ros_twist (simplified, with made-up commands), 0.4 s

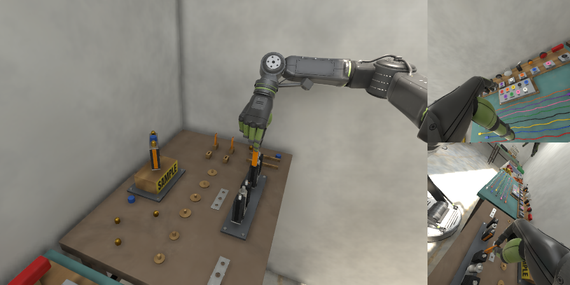R 351 -462 182, 0 3 -100, 31 95 3, 0, tips 15 41 124, 16 55 125, 7 45 63, -10 42 56, -22 42 51. L 512 319 382, 0 0 -100, -100 0 0, 96, tips 15 12 123, 21 -106 124, 4 -106 125, -13 -107 122, -28 -104 102. Base. Camera 401 137 547, 11 -85 -52, -99 -14 3

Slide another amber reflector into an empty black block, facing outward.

right_twist: {linear: {x: 0.000, y: -0.001, z: -0.026}, angular: {x: 0.00, y: 0.00, z: 0.00}}
right_gripper: {position: 0.000}
right_thumb: {thumb_x: 0.002, thumb_y: -0.001, thumb_z: 0.000}
right_index: {index_x: 0.000, index_y: 0.000, index_z: 0.000}
right_middle: {middle_x: 0.000, middle_y: 0.000, middle_z: 0.000}
right_ring: {ring_x: 0.001, ring_y: 0.003, ring_z: -0.002}
right_little: {little_x: 0.000, little_y: 0.000, little_z: 0.000}
left_twist: {linear: {x: 0.000, y: 0.000, z: 0.000}, angular: {x: 0.00, y: 0.00, z: 0.00}}
left_gripper: {position: 0.096}
left_thumb: {thumb_x: 0.000, thumb_y: 0.000, thumb_z: 0.000}
left_index: {index_x: 0.000, index_y: 0.000, index_z: 0.000}
left_middle: {middle_x: 0.000, middle_y: 0.000, middle_z: 0.000}
left_ring: {ring_x: 0.000, ring_y: 0.000, ring_z: 0.000}
left_little: {little_x: 0.000, little_y: 0.000, little_z: 0.000}
cmd_vel: {linear: {x: 0.000, y: 0.000}, angular: {z: 0.000}}
